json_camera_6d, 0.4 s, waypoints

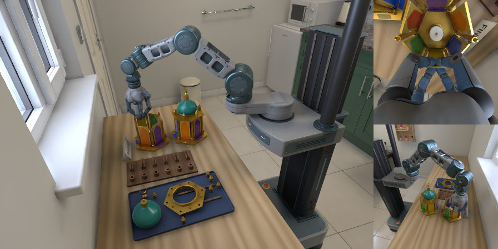R -232 -45 1216, 7 84 54, -100 7 1, 6, tips 0 -13 156, 13 0 155, 0 12 155, -11 0 155. Base. Camera 730, -7 -84 -54
{"arm": {"position": [-0.232, -0.045, 1.216], "rotation": [0.030, 0.536, -0.844, -0.997, 0.073, 0.011], "gripper": 0.006, "thumb": [0.000, -0.013, 0.156], "index": [0.013, 0.000, 0.155], "middle": [0.000, 0.012, 0.155], "ring": [-0.011, 0.000, 0.155]}, "base": [0.000, 0.000, 0.000]}

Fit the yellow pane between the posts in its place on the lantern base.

{"arm": {"position": [-0.231, -0.038, 1.220], "rotation": [0.030, 0.536, -0.844, -0.997, 0.072, 0.011], "gripper": 0.000, "thumb": [0.000, 0.000, 0.148], "index": [-0.008, 0.000, 0.143], "middle": [0.000, -0.007, 0.144], "ring": [0.010, 0.000, 0.142]}, "base": [0.000, 0.000, 0.000]}
